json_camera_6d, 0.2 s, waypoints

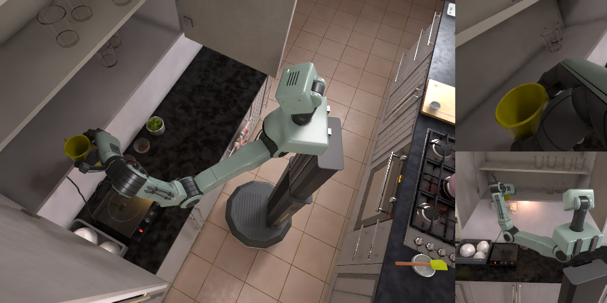R -463 -1 831, -87 17 47, 4 -91 42, 68, tips 19 12 149, 27 98 150, 5 100 150, -16 98 145. Camera 1577, 0 -42 -91
{"arm": {"position": [-0.463, -0.001, 0.831], "rotation": [-0.495, -0.381, -0.781, 0.042, -0.908, 0.417], "gripper": 0.068, "thumb": [0.019, 0.012, 0.149], "index": [0.027, 0.098, 0.150], "middle": [0.005, 0.100, 0.150], "ring": [-0.016, 0.098, 0.145]}}

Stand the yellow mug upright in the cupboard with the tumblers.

{"arm": {"position": [-0.500, -0.020, 0.839], "rotation": [-0.494, -0.382, -0.781, 0.040, -0.908, 0.418], "gripper": 0.053, "thumb": [0.020, 0.044, 0.144], "index": [0.026, 0.079, 0.147], "middle": [0.005, 0.091, 0.148], "ring": [-0.016, 0.094, 0.145]}}
